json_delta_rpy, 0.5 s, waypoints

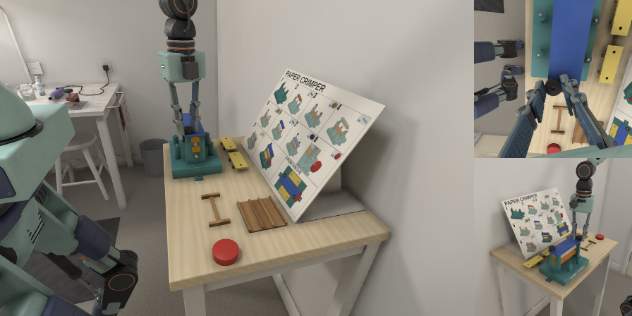R 374 140 151, 0 0 -100, 94 35 0, 28. Base. Camera 329 -490 399, 25 84 -49, 96 -27 2

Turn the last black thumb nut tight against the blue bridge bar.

{"arm": {"position": {"x": -0.1, "y": -2.0, "z": 15.9}, "rotation": {"roll": -0.8, "pitch": 0.0, "yaw": 2.5}, "grip": 0.27}, "base": {"forward": -0.1, "left": 0.0, "turn_left": 0.0}}
